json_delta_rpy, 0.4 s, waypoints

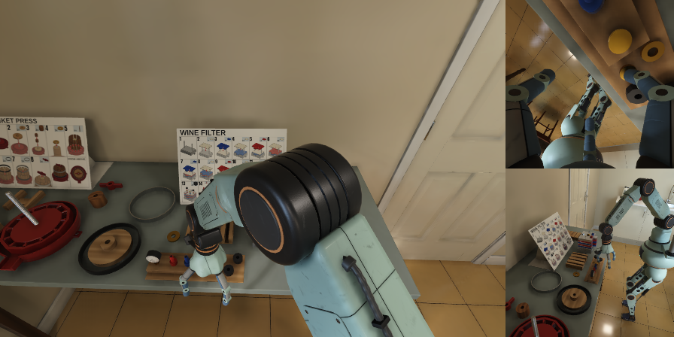R 354 341 886, -20 3 -98, 32 -94 -10, 112, tips 0 -65 146, 55 32 147, -55 32 146. Base. Head 1 40. Camera 55 212 1567, 77 2 -64, 3 -100 0

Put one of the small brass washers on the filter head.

{"arm": {"position": {"x": 14.3, "y": -9.2, "z": -1.7}, "rotation": {"roll": 0.0, "pitch": -0.3, "yaw": 0.0}, "thumb": {"thumb_x": 0.0, "thumb_y": -0.2, "thumb_z": 0.0}, "index": {"index_x": 0.7, "index_y": 0.5, "index_z": 0.0}, "middle": {"middle_x": -0.3, "middle_y": 0.3, "middle_z": 0.0}}, "base": {"forward": 0.1, "left": 0.1, "turn_left": 0.0}, "head": {"pan": -0.1, "tilt": 0.0}}
